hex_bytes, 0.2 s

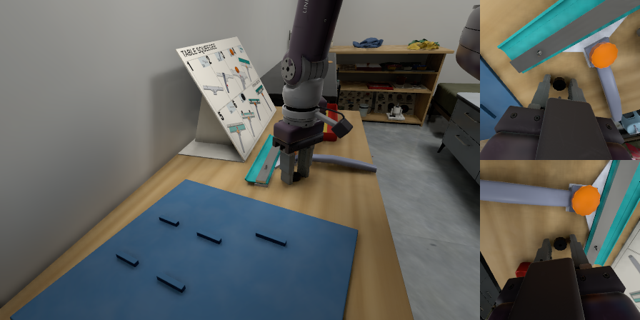R 158 298 617, 1 100 0, -100 1 4, 38. L 109 298 468, 0 100 1, 84 0 54, 38. Base. Camera 314, -2 48 87, 100 4 0

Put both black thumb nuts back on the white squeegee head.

8008008008008008009867F6801802800800800994800800800
